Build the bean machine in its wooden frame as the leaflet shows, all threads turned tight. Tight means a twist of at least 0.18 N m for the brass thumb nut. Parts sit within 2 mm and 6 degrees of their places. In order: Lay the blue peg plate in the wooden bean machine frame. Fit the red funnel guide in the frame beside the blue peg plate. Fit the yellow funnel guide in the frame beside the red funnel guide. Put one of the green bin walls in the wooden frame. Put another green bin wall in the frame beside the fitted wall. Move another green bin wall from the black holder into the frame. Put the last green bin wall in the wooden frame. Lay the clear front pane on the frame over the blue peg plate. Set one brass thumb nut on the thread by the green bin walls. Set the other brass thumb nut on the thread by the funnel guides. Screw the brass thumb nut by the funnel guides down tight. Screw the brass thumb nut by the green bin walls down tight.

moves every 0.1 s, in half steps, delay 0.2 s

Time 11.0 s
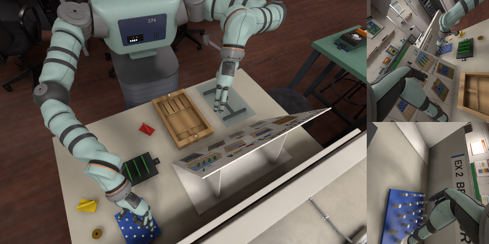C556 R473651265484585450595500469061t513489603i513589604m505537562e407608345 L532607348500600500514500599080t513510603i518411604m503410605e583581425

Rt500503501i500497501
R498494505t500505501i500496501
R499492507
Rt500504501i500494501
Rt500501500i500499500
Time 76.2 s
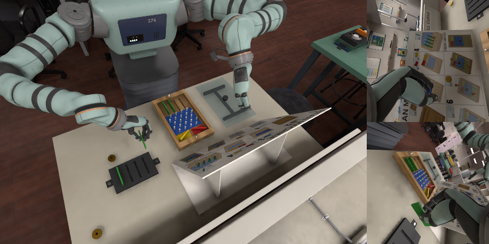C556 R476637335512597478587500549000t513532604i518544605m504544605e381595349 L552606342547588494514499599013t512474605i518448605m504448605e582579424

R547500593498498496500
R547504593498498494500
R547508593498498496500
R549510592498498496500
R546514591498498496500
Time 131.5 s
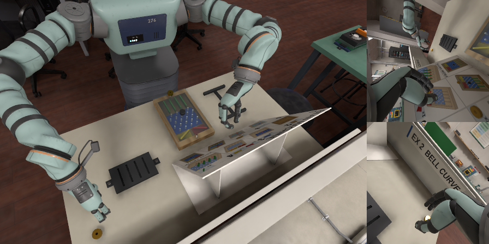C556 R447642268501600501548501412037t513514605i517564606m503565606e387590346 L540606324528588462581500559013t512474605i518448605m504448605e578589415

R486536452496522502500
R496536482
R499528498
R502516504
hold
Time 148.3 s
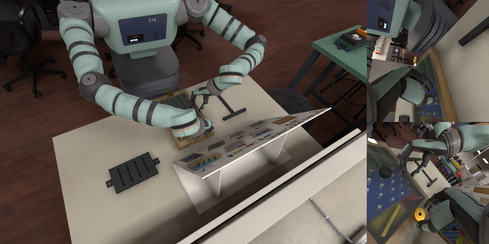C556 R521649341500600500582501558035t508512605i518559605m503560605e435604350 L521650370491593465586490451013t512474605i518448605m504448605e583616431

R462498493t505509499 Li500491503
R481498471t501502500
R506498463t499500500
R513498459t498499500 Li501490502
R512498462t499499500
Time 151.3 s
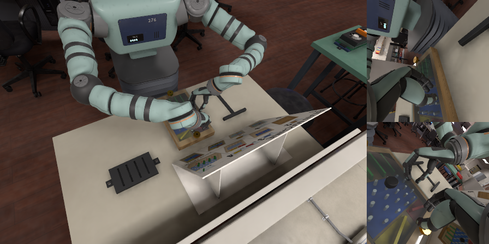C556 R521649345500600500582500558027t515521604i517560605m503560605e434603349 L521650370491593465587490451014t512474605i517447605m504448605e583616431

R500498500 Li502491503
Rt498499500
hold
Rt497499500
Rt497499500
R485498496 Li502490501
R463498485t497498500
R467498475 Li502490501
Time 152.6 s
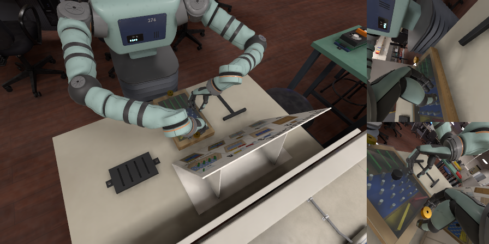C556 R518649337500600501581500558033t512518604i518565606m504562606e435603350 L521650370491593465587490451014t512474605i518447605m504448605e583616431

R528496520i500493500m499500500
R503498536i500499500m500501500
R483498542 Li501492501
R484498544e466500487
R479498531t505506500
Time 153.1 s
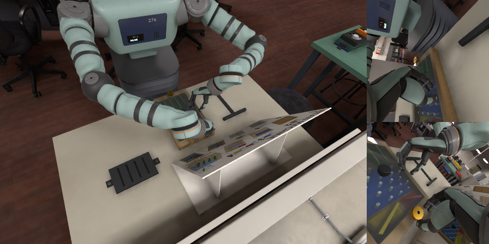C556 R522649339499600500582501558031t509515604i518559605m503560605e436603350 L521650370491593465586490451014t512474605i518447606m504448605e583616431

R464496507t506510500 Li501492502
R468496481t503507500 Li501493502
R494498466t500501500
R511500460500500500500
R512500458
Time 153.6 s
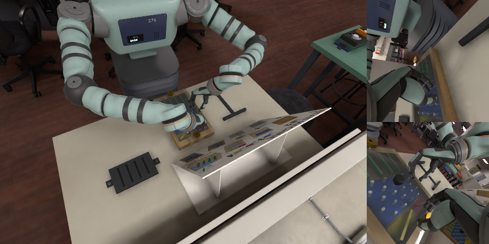C556 R517649340500600500582500558029t514520604i517560605m504563605e431603348 L521650370491593465587490451014t512474605i518447605m504448605e583617431

R518498470m500496500 Li501493502
R533498496i499493499
R528498520i500494499 Li501494502
R503498536i500499500
R483496542
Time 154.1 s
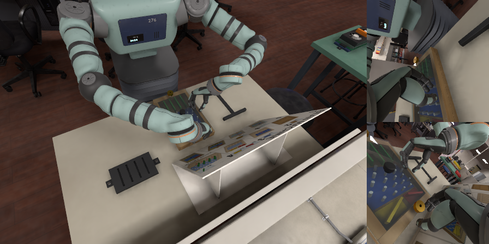C556 R523650335500600500582500558028t513519604i517560605m504560605e441603352 L521650370491593465587490451014t512474605i518447605m504448605e583616431

R482498545m500501500
R479498531t506506500
R463496505t505509499e465498489
R468498481e478496494
R496500465t500501500e518500505 Li501494501
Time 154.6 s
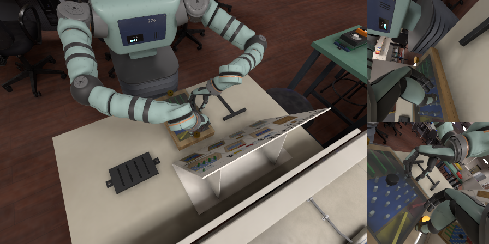C556 R519649344500600499582501558031t513517605i518560605m504560605e430603348 L521650370491593465586490451014t512474605i518447606m504448605e583616431

R513498459
R512498458m499496499
R516498471t499499500m499495499
R533498496i499493499m500498499 Li501495501
R530498520i500493499
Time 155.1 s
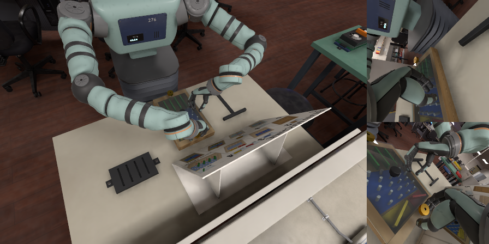C556 R520650334500600500581500558031t513519604i518565606m503560605e437603351 L521650370491593465587490451014t512474605i518447605m504448605e583616431

R503498538i500498500m500501500
R484496544
R482496543t502502500i500501500 Li501496502
R479498531t505506500i500501500
R464498507t505509499
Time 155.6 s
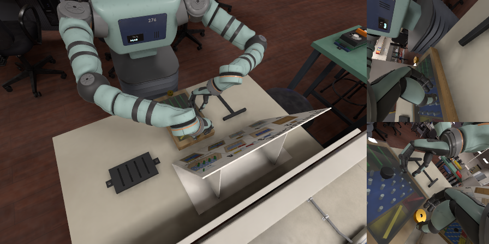C556 R521650342500600499582501558036t509511605i518559605m503560605e434603350 L521650370491593466586490451014t512474605i518447605m504448605e583616431

R467498479
R495498463t500501500 Li501495501
R513498459
R513498459m500496499
R518498472m500495499
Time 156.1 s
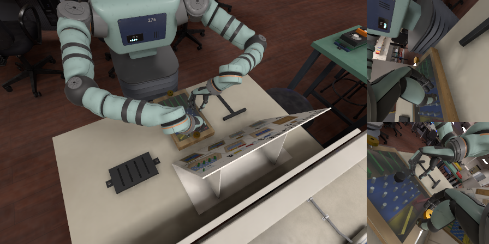C556 R518649338500600500581500558032t513519604i518563606m503564606e433604349 L521650370491593465587490451013t512474605i518448606m504448605e583616431

R533500496i499492499m500498500
R528498520i499493499e531492511
R503496536i500498500m500501500 Li501495500
R485496541i500501500
R484498544
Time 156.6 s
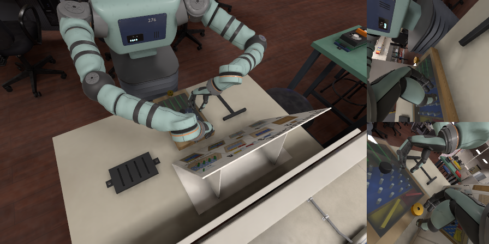C556 R523650337499600500582501558028t512518604i517559605m503560605e439602351 L521650370491593465587490451014t512474605i518447606m504448605e583616431

R479498531t506505500 Li501496501
R464496507t506509499
R468498481 Li501496502
R496500465t500502500
R513498459t499499500
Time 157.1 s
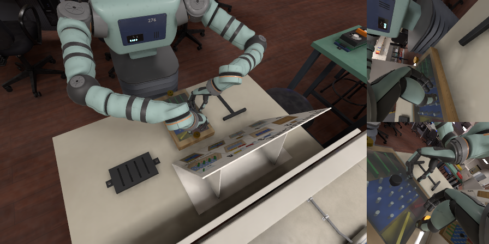C556 R516650342500600499582500558028t514519604i518560605m503561605e429603348 L521650370491593465587490451014t512474605i518447605m504448605e583617431

R510498458m500496500 Li501496502
R517500473t499499500
R533500496i499492500m500498500
R530498520i499493500 Li501496501
R503496536i500498500
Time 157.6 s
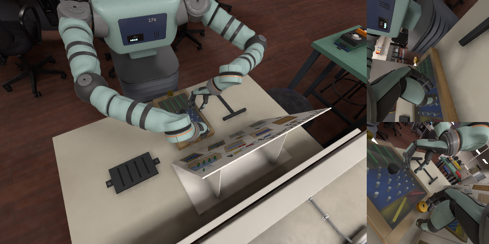C556 R521650334500600500582500558030t513518604i518563605m504560605e440603352 L521650370491593465587490451013t512474605i518448606m504448605e583616431

R483496542e462500484
R484498544i500501500e468498488
R492498536t505505500i500501500m500501500
Rt505509500
Rt503509500
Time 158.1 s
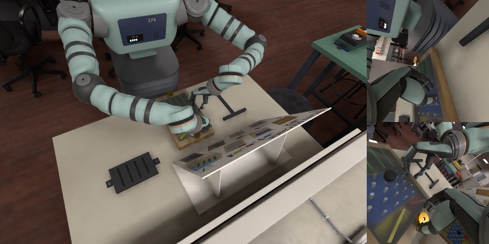C556 R520650344500600499582501558034t512513605i517559605m503560605e434602349 L521650370491593465586490451013t512474605i518448606m504448605e583616431

R501498502t501506500
Li500496501
R485496496
R464496487t499501499
R468498477t498498500
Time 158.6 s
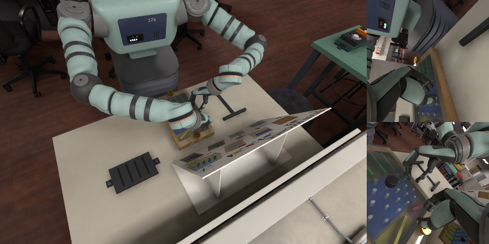C556 R520650344500600500582500558026t515522605i518560605m503561605e432603349 L521650370491593465587490451013t512474605i517448606m504448605e582616431

R496500465t498497500 Li501496500
R513500459t499497500
R511498460m500496499
R517498473m500495499
R533498496t500499500i499493499m500498500
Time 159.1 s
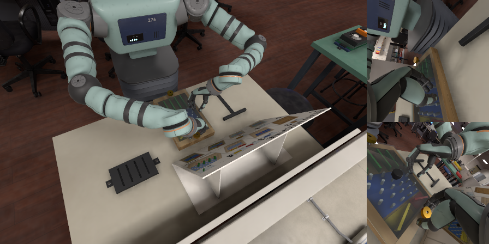C556 R518650337500600500581500558031t513520604i518565606m504562606e435603350 L521650370491593465587490451014t512474605i517447605m504448605e582617431

R528498520i500493499 Li501497502
R503498536i500498500m500501500
R483498542i500501500 Li501497502
R484498544e468500486
R479498531t505506500i500501500
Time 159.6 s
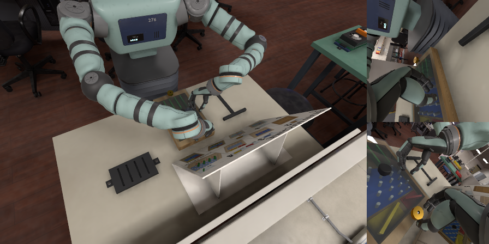C556 R522650339500600499582501558031t510515604i518559605m504560605e436603350 L521650370491593465586490451014t512474605i518448605m504448605e583616431

R463496505t505509500
R470496480t502506500
R496498465t500501500
R513500459
R513500459m499496499 Li501495501
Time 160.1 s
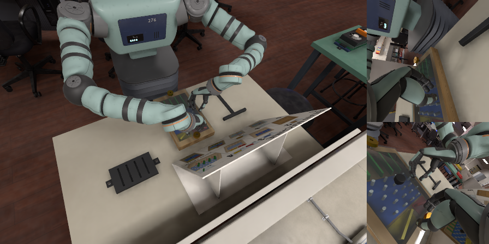C556 R516650341500600500582500558029t514520605i518560605m504562605e431603348 L521650370491593465587490451013t512474605i518448605m504448605e583617431

R517498473m499495499
R533498496i499492499m500498500
R530498520i499493499
R503496536i500498500m500501500
R483496542i500501500
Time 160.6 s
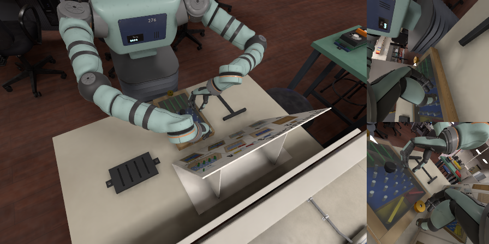C556 R524650336500600500582500558028t513519605i518559605m503560605e441602352 L521650370491593465587490451013t512474605i518448605m504448605e583617431

R484498544
R485498531e477498493 Li501496501
R478498505t508510499
R484496483t504508499
R501498473t501503499
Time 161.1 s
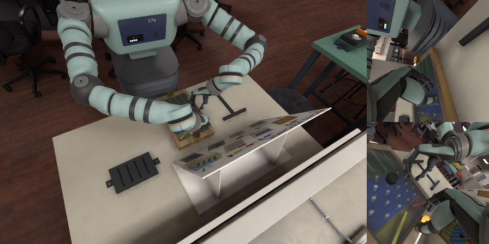C556 R520650343500600499582500558032t512515605i518560605m503560605e432602348 L521650370491593465586490451013t512474605i518448605m504448605e583616431

R510498478t499499500
hold
R500496500
hold
hold
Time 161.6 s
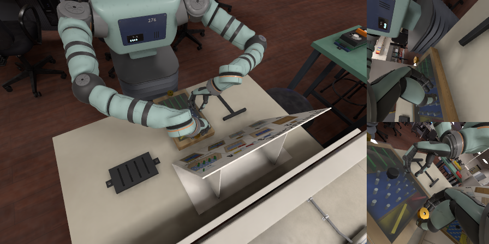C556 R520650339500600500582500558029t513519604i518560605m503560605e435602350 L521650370491593465587490451013t512474605i518448605m504448605e583616431

hold
Rt500504500i500496500m500495500 Li501495502
hold
Ri500496500m500495500
Rt500498500i500496500m500495500
Ri500496500m500495500
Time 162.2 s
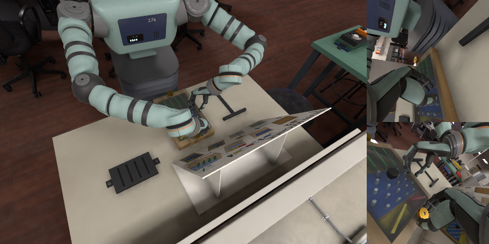C556 R520650339500600500582500558023t513520604i518557605m503555605e435602349 L521650370491593465587490451013t512474605i518448606m504448605e583616431

Ri500501500m500495500
Rt500506499i500498499m500499499
Rt501516497i500492498m501497498
Rt501518495i500489497m501496497
Rt501516496m500495498
R500498500500510500500t502516496i499489497m500493498 Li501495501
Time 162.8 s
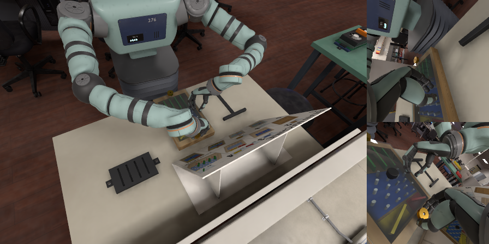C556 R520650339500600500582500558019t512522604i518555605m504553605e435602349 L521650370491593465587490451013t512474605i518448606m504448605e583616431

R500498500500528500500
R498498501500542500500
R498498501500546500500t504519494i499488496 Li500494501
R497498499500546500500t505522493i499487495m500492496
R497498499500546500500t506524492i499486495m500491496e479474492
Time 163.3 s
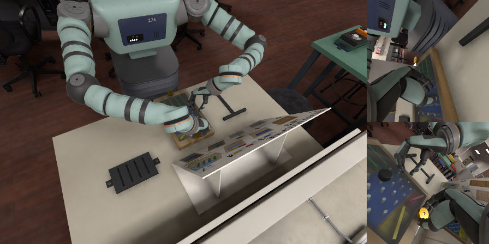C556 R520650339499600500594501533019t511521604i518553605m503553605e429601347 L521650370491593465587490451013t512474605i518448605m504448605e583617431

R499498498499546498500i498487495 Li501494501
R499498498499546498500
R499498498500546500500
R498498496500546500500
R497498497500546500500
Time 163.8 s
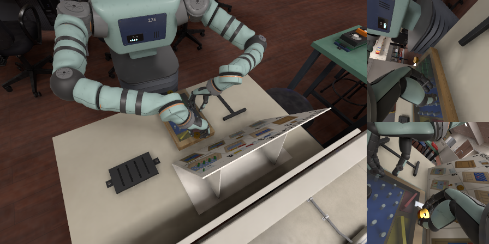C556 R520650339500600500600500491018t511522604i518553605m502553605e425592345 L521650370491593465586490451013t512474605i517448605m504448605e583617431

R497498497500546500500
R498498496500536500500t508523492 Li502495502
R498496494498518501500
hold
R496498495
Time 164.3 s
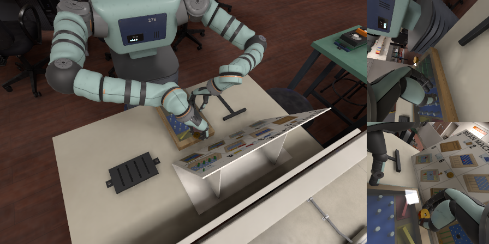C556 R520650339500600500591500459017t509522604i518552605m502553605e426588346 L521650370491593465587490451013t512474605i518448605m504448605e582617431

Rt510523491
R498498501500500500500
hold
hold
hold
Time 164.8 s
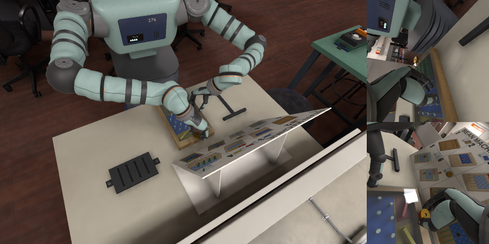C556 R520650339500600500591500460018t511523604i518552605m502554605e426588346 L521650370491593465587490451013t512474605i518448605m504448605e582616431

R498498501500500500500
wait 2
Li501494502
Rt506516495i499491497m501492497
Rt502505499i500497499m500498499
Rt500499500i500501500m500501500
Rt500499500i500501500m500501500 Li501494501
Rt501498500i499502500m500502500
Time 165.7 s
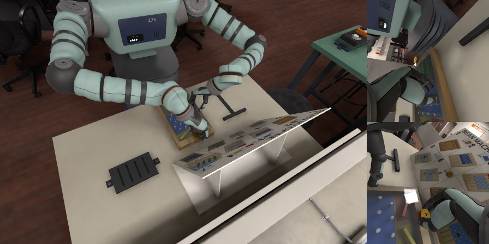C556 R520650339500600500592500460019t511522604i519553605m502555605e426588346 L521650370491593465587490451013t512474605i518448606m504448605e583616431

Rt501498500i499502500m500502500
Rt501496500i499505500m500506500
Ri500506500m501505500 Li500494501
Rt501498500i500505500
Rm501500500
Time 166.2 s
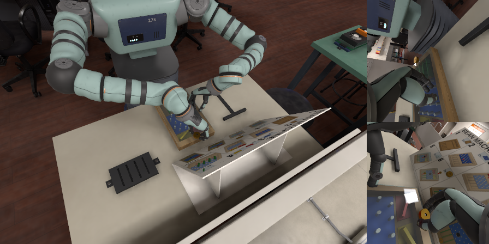C556 R520650339500600500591500460028t512518604i518558605m502560606e426588346 L521650370491593465587490451013t512474605i518448605m504448605e583616431

Rt500500501
hold
Li501494502
Rt500501500
hold
R498498501500498500500t500501500i500499501 Li502494501
R499498498500486500500t500501500
R498496494500474500500i500499500
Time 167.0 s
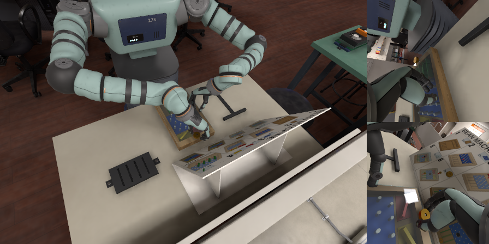C556 R520650339500600500592500462031t513518605i518561606m503561606e426588346 L521650370491593465587490451013t512474605i518448605m504448605e583616431

R497496497500468500500
R498498501500466500500
R498498501500466500500
R498498501500466500500
R501498502500466500500
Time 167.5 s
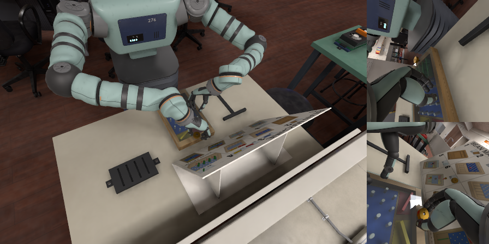C556 R520650339500600500599500489030t513518605i518560605m503561606e425591345 L521650370491593465587490451014t512474605i518448605m504448605e583617431

R499498503500466500500 Li501495502
R498498501500468500500
R498498501500468500500
R498498501500466500500
R498498501500466500500
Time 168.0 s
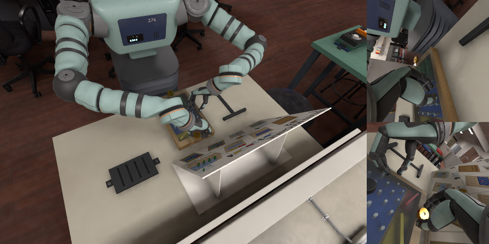C556 R520650339500600500598500521030t513518605i518560605m503561606e427598346 L521650370491593465587490451013t512474605i518448605m504448605e583616431

R500498500499466498500 Li500494502
R500498500498466501500
R498498501498466501500
R496498506500470500500
R486498519500484500500
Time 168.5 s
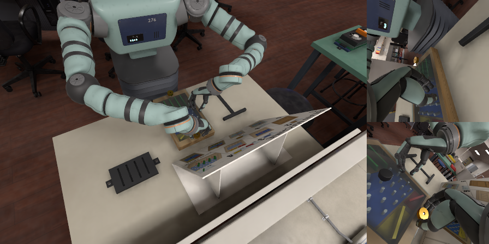C556 R520650339500600500585500552030t513518605i518560605m503561606e433602349 L521650370491593465587490451013t512474605i517448606m504448605e583616431

R475498528e472496490 Li501494501
R475498517500500500500e472494490
R482498499
R501498478 Li502493501
R516496462
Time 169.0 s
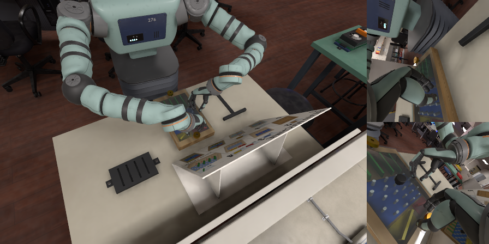C556 R515650341500600500581500558030t513518605i518560605m503561606e428602347 L521650370491593465586490451013t512474605i517448605m504448605e583617431

R515498459m500497499
R512500467
R525498487i499494500
R535498511i499492499
R515496530i499496500
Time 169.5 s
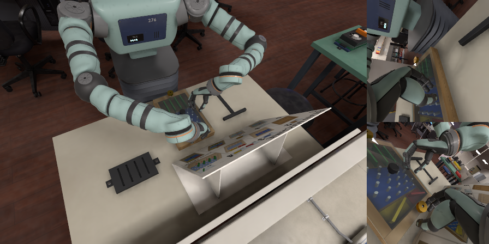C556 R521650334500600501581500558030t513518605i518563606m503560605e439602351 L521650370491593465587490451014t512474605i518447605m504448605e583616431

R487496541i500499500
R482498543i500501500
R484498538t505504500 Li501495502
R469498520t509508500
R462498493t506510499e467498490
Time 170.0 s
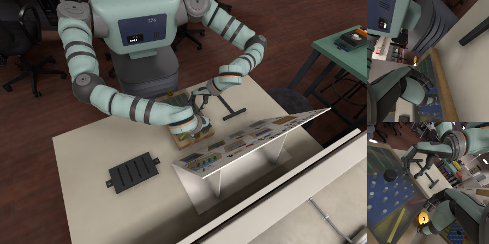C556 R520650343500600499581500558036t510511605i518560605m503560605e434602349 L521650370491593465586490451013t512474605i518448605m504448605e583616431

R483498470t501503499
R508498459t499500500 Li501494501
R514498457
R513498464
R527498486
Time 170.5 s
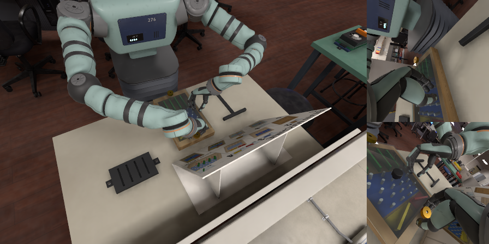C556 R518650336500600500581500558032t513519604i519565606m503562606e434602349 L521650370491593465587490451013t512474605i518448605m504448605e582616431

R535498511i499492499
R514496531i500497500
R487496541
R482498543i500501500
R486498539
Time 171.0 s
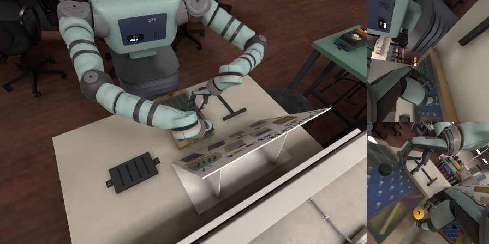C556 R522650340500600499582500558033t507514605i518559605m503560605e437602350 L521650370491593465586490451014t512474605i518448605m504448605e582616431

R481498517t508508500e481498491
R480496489t505510499
R494496476t501504499
R509498474t499500500
hold
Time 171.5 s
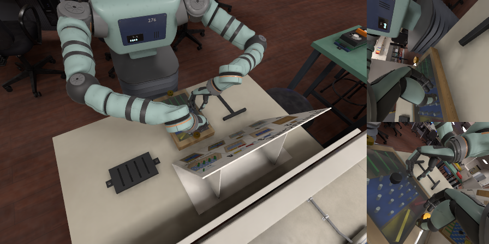C556 R519650340500600500582500558027t514520604i518560605m503560605e433601348 L521650370491593465587490451013t512474605i518448605m504448605e583617431

R501498497
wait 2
Rt500501500
Rt500505500i500496500m500495500 Li500494502
hold
Rt500505500i500495500m500495500
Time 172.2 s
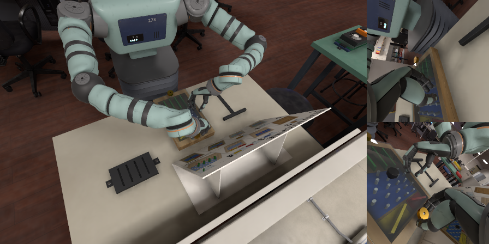C556 R520650339500600500581500558025t513521605i518558605m503558605e435602349 L521650370491593465587490451013t512474605i517448605m504448605e583616431

Rt500499500i500495500m500495500
Ri500501500m500495500 Li501494501
Rt500506498i500497499m500499499
R498498501t501517495i500491497m500498498
Rt502520494i499488497m500496498 Li502494502
R498496501500512500500t501518495
R499496503500530500500
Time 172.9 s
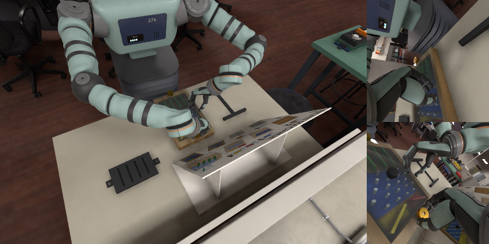C556 R520650339500600500582500558019t513523604i518556605m503553605e435602349 L521650370491593465586490451013t512474605i518448605m504448605e583616431

R499496503500542500500i500488496
R498498501500546500500t503518495
R500496500500544500500
R500496500500544500500e484470494 Li501493501
R499496503499546498500
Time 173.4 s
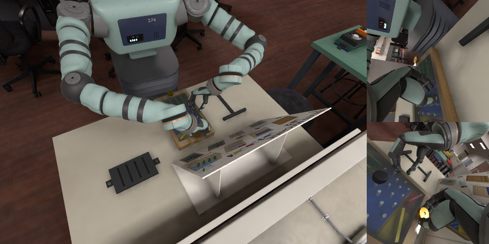C556 R520650338500600500597501524017t509524604i519554605m503553605e427598346 L521650370491593465587490451013t512474605i518448606m504448605e583616431

R499496503499546498500t508517495i498490497
R499496503502544499500t510519494i498489496m501495498
R498496501502546499500t512521492i498487495m501494497
R499496503500546500500t514523492i499486495m500493497
R499496503501546502500i499485495
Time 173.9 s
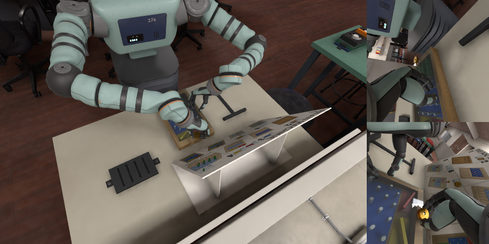C556 R520650338501600500598499481016t505525603i518554605m504553605e425588346 L521650370491593465587490451013t512474605i518448605m504448605e583616431

R501496506500534500500t514521492m500497499 Li500494501
R501496508500516500500t515520492i498484494
hold
Li500494502
Rt514519492
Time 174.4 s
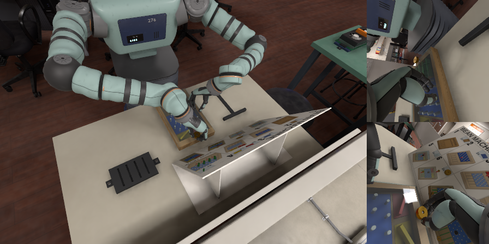C556 R519650338501600500591499458011t506528603i517554605m504549603e427584346 L521650370491593466586490451014t512474605i518447605m504448605e583616431

Rt508509498i500492498m500499500
Rt500499500i501500500m500501500
Rt500499500i500501500
Rt501499500i500502500m500502500 Li501495502
Rt502498500i500502500m500502500
Rt502497500i500503500m500503500
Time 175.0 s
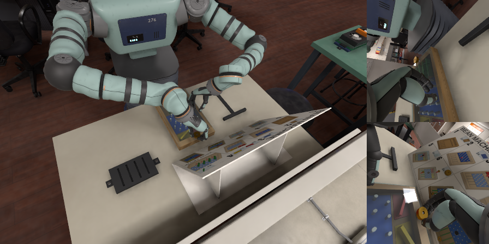C556 R520650338501600500591499458016t504525603i518556605m503551604e427584346 L521650370491593465586490451014t512474605i517447605m504448605e583616431

Rt506493501i500505500m500508501
Rt509492501i500504500m500509501 Li502494501
Rt509494501i500501500
Rt504498501m500502501
hold
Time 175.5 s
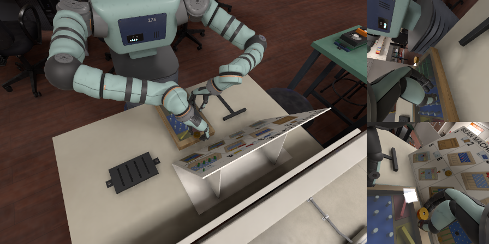C556 R520650339500600500591500458032t512517604i518561605m503561605e427584346 L521650370491593465587490451013t512474605i518448606m504448605e583616431

Rt499501500
Rt499501500
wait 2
R499498503500484500500 Li501495501
R499498503500462500500
R500496500500450500500
R500498500500448500500
